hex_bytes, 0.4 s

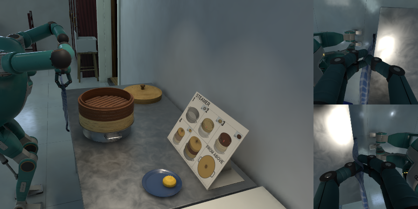R -539 584 1448, -16 99 -6, -92 -17 -34, 0, tips 0 -15 143, 12 -8 143, -12 -6 144. L -636 587 1711, -17 98 -6, 91 18 38, 0, tips 0 7 144, 12 -4 146, -12 -3 146. Base. Camera 764, 2 42 91, 100 -6 0

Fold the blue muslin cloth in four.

80F534BBB9677F380EFFF8008008008008008008008008007E6AD2BAE6C37E7806FF7800800800800800800800800800800800800
